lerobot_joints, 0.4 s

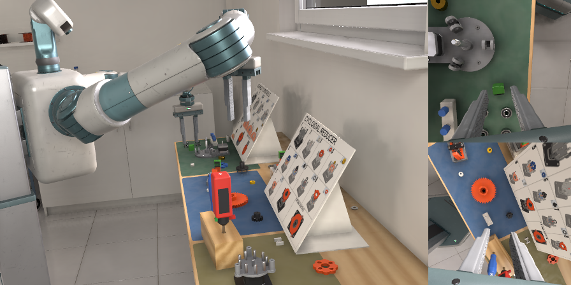R joints 131 57 -110 117 116 -94 26, 485 -318 312, 0 1 -100, 52 -86 -1, 38. L joints 85 48 -91 75 88 -84 -78, 698 409 47, 0 0 -100, -96 27 0, 44. Torso joints 636. Base. Camera -222 -1383 606, 48 83 -28, 85 -52 -6
{"right_j1.pos": 131.5, "right_j2.pos": 57.2, "right_j3.pos": -110.2, "right_j4.pos": 116.8, "right_j5.pos": 116.0, "right_j6.pos": -93.6, "right_j7.pos": 25.5, "right_grip.pos": 30, "left_j1.pos": 84.7, "left_j2.pos": 47.6, "left_j3.pos": -90.8, "left_j4.pos": 74.7, "left_j5.pos": 87.7, "left_j6.pos": -84.3, "left_j7.pos": -78.3, "left_grip.pos": 35, "t1.pos": 636.3, "forward.pos": 0.0, "left.pos": 0.0, "turn_left.pos": 0.0}

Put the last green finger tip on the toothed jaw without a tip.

{"right_j1.pos": 131.6, "right_j2.pos": 57.2, "right_j3.pos": -110.2, "right_j4.pos": 116.5, "right_j5.pos": 116.1, "right_j6.pos": -94.2, "right_j7.pos": 25.3, "right_grip.pos": 30, "left_j1.pos": 84.7, "left_j2.pos": 47.5, "left_j3.pos": -90.8, "left_j4.pos": 74.6, "left_j5.pos": 87.7, "left_j6.pos": -84.3, "left_j7.pos": -78.3, "left_grip.pos": 35, "t1.pos": 636.3, "forward.pos": 0.0, "left.pos": 0.0, "turn_left.pos": 0.0}
